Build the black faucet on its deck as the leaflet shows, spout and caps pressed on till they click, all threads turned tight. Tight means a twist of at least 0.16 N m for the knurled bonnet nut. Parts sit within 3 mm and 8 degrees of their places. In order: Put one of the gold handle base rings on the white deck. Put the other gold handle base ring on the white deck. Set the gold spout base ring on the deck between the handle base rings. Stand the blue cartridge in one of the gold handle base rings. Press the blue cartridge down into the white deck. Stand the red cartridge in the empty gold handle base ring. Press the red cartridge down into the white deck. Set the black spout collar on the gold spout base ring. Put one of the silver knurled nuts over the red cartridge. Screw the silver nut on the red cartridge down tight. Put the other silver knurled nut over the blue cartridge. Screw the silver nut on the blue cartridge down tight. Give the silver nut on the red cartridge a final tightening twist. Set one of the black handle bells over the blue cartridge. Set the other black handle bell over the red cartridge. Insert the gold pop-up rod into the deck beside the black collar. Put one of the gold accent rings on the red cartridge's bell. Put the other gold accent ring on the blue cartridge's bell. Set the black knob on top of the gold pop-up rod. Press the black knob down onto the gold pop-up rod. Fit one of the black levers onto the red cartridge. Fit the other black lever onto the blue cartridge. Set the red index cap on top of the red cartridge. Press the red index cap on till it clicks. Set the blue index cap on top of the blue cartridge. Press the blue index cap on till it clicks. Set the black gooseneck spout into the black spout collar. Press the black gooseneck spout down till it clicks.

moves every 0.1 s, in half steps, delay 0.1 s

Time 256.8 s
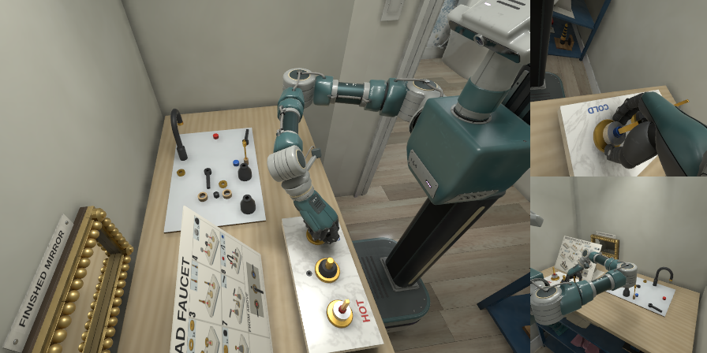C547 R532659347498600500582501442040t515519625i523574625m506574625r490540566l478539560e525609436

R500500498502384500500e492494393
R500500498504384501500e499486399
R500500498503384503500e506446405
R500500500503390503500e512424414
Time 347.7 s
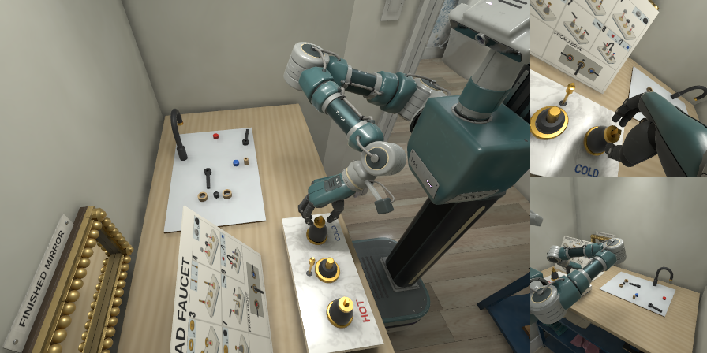C547 R532645347499600499400499502035t515522625i524571625m506572625r490541565l478539559e527583422

R486464509500490500500
R464478522500478500500
R438494537500466500500
R421510549502456500500
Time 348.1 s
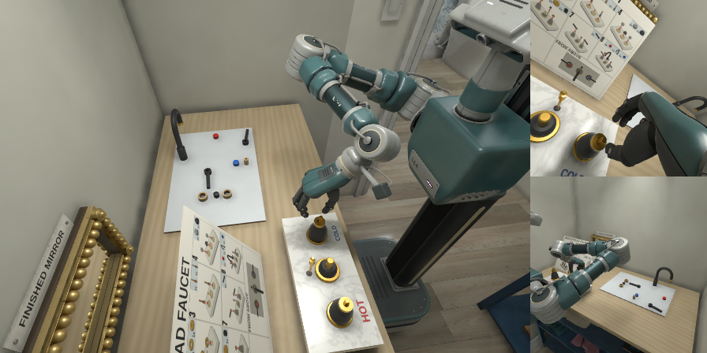C547 R527639350499600499400499491035t515522625i524571625m506572625r490541566l478539559e528581429

R409518555502450500500e524540625
R407524556500448500500e532544616
R409526555500448500500
R409528555500448502500
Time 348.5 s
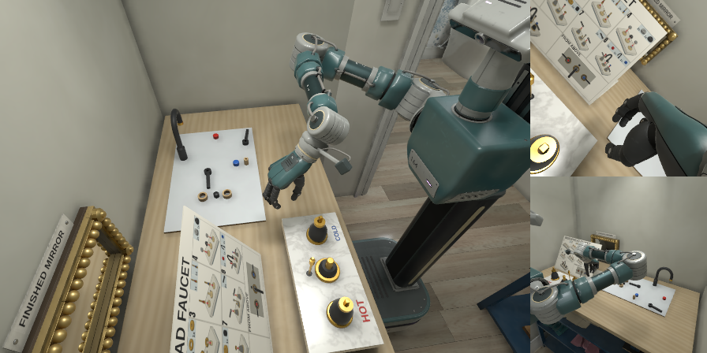C547 R508643362500600499409499458035t515522625i524571625m506572625r490541566l478539559e532589452

R408528552500448502500
R407528554500448502500
R409530555501446502500
R409530555501446502500
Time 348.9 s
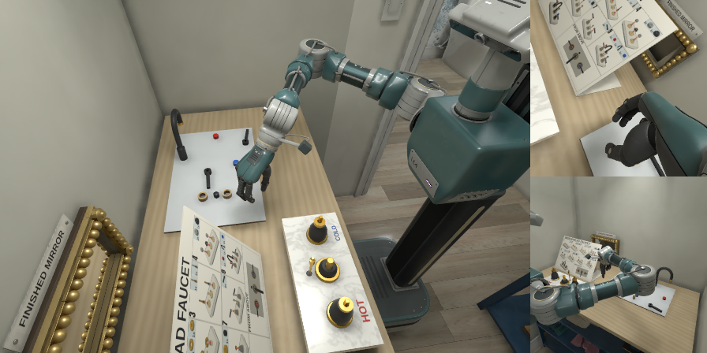C547 R489649373499600499430499429035t515522625i524571625m506572625r490541566l478539559e538598466

R410532553500446502500
R408534552500446502500
R412538551501448502500
R417540548501450502500
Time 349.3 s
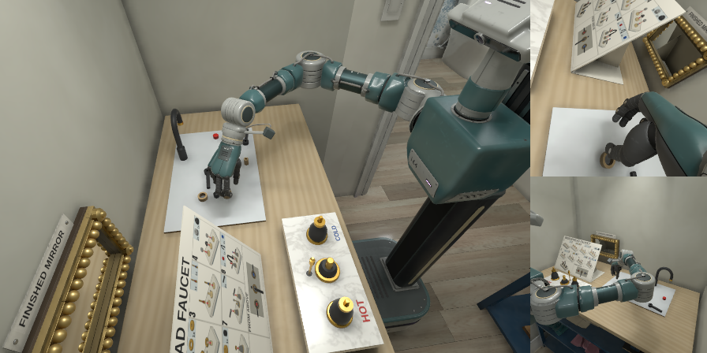C547 R469656385499600499461499408035t515522625i524571625m506572625r490541566l478539559e536607465

R433538540500456502500
R455536526500466502500e476522445
R478526513501480502500
R493510504
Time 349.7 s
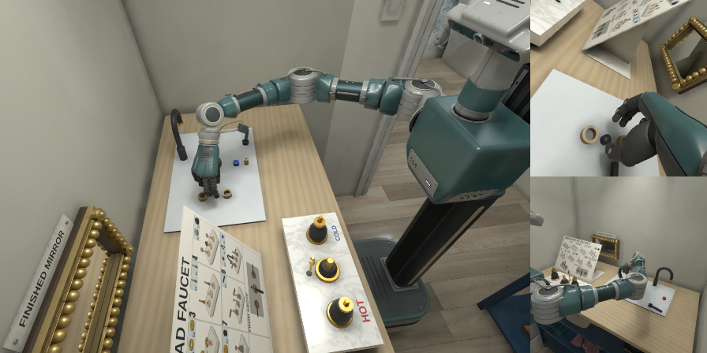C547 R457664392499600499487499401035t515522625i524571625m506572625r490541566l478539559e530614454

hold
R502498500
R502498500500500500500
hold
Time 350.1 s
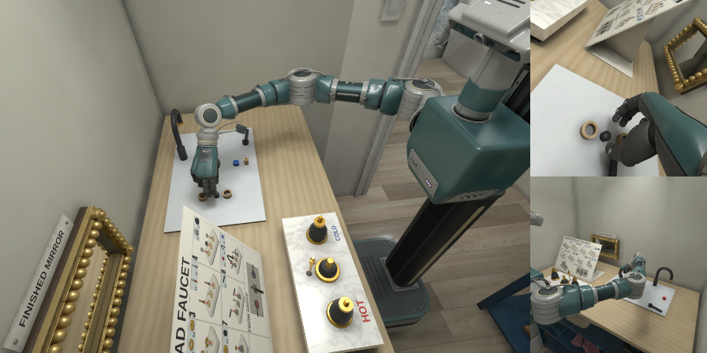C547 R456665393498600499489499401035t515522625i524571625m506572625r490541566l478539559e530614452

hold
R500512498500500500500t500505499i500496500m500495500
R499524498
R500532498499500498500t500504500i500496500
